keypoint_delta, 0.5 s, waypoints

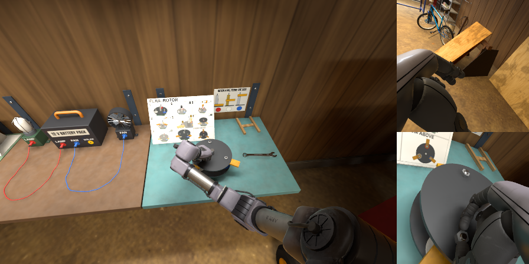R 11 729 518, 0 100 -1, 65 0 76, 7, tips 14 30 107, 22 59 109, 5 44 67, -12 41 60, -27 39 54. L -564 331 -273, -82 57 3, 3 0 100, 96, tips 15 12 123, 26 -105 124, 5 -106 125, -16 -106 122, -40 -102 103. Base. Head -58 45. Camera 853, 0 71 71, 100 0 0

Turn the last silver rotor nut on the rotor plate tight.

R498501503533499492470499509t500497500i500506500m500499506r500499505l500499503 L500500500t500500500i500500500m500500500 B500500500
